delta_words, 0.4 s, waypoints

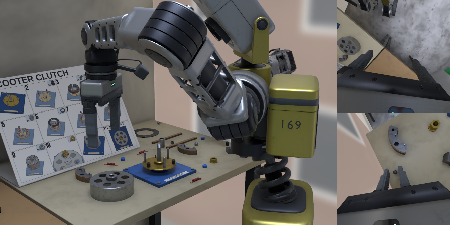R 216 578 1680, 23 88 -41, -87 0 -49, 25. L -142 322 963, 0 100 0, -27 0 -96, 110. Base. Camera 618, 0 28 96, 100 1 0

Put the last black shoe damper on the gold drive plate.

R left 3 down 21 away 2 L right 0 B500500500
